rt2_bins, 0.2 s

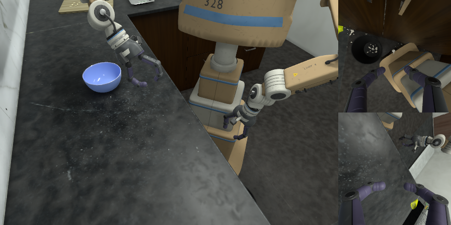R 447 -156 981, 3 60 -80, -6 80 60, 36, tips 0 -27 130, 0 26 131. L 301 119 696, 0 -26 -97, -47 -85 23, 42, tips 0 30 146, 0 -29 147. Camera 900 97 1401, -63 -27 -73, -38 92 -2

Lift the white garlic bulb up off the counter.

0 128 128 128 128 128 128 181 128 128 128 128 128 128 127 128 113 128 128 128 170 128 128 128 128 128 128
